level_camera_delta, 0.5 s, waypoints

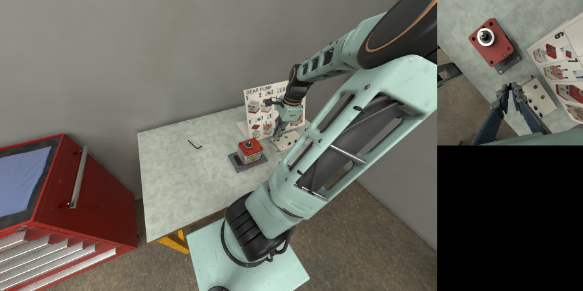R 277 498 488, 0 100 0, -3 0 100, 10. Base. Camera 661, 0 76 65, 100 0 0

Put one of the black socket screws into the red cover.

R442476471500430500490 B500500500
